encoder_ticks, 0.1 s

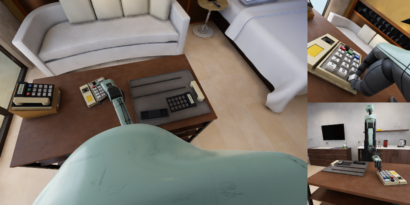R joints -5 11 89 7 -47 -5, 715 100 849, 28 9 -96, 95 15 29, 2, tips 21 41 148, 22 70 150, 8 54 76, -13 52 67. Torso joints 683. Base. Head -20 60. Camera 92 -23 1646, 46 -17 -87, -35 -94 0
1990,2179,3062,2130,1513,1987,2,21,41,148,22,70,150,8,54,76,-13,52,67,683,0,0,2048,1818,2736

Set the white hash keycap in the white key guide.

1973,2186,3062,2075,1489,2011,0,22,52,144,23,58,146,8,54,76,-13,52,67,683,0,0,2048,1818,2736
